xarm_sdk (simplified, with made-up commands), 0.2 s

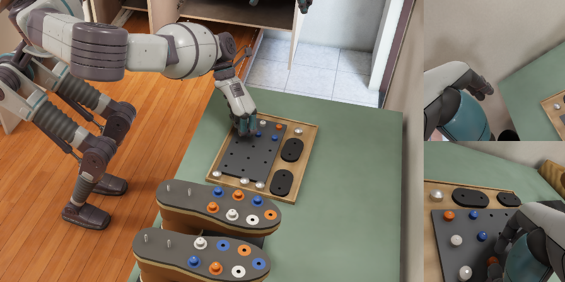R 709 -219 27, 1 0 -100, 65 -76 0, 9, tips 24 38 133, 26 79 135, 8 55 93. L 760 -24 346, 0 0 -100, -100 0 0, 119, tips 22 14 152, 30 -130 154, 6 -130 154. Base. Camera 921 -1332 1052, -19 70 -69, 97 26 0
right.set_servo_cartesian([708.8, -219.4, 26.9, 179.9, -0.4, 40.5])
right.set_gripper_position(61)
right.move_thumb(24.3, 37.8, 132.7)
right.move_index(26.2, 79.1, 135.1)
right.move_middle(8.3, 54.6, 92.7)
left.set_servo_cartesian([760.3, -24.4, 346.0, 179.9, 0.0, -90.0])
left.set_gripper_position(850)
left.move_thumb(21.5, 13.6, 151.9)
left.move_index(29.9, -129.6, 153.6)
left.move_middle(5.8, -130.2, 154.5)
base.move(0.0, 0.0, 0.0)

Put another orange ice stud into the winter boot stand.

right.set_servo_cartesian([708.8, -219.4, 18.7, 179.9, -0.5, 40.5])
right.set_gripper_position(19)
right.move_thumb(24.2, 41.5, 132.7)
right.move_index(26.2, 74.5, 135.1)
right.move_middle(8.3, 54.7, 92.9)
left.set_servo_cartesian([760.1, -24.2, 346.0, 179.9, 0.0, -90.0])
base.move(0.1, -0.1, 0.0)
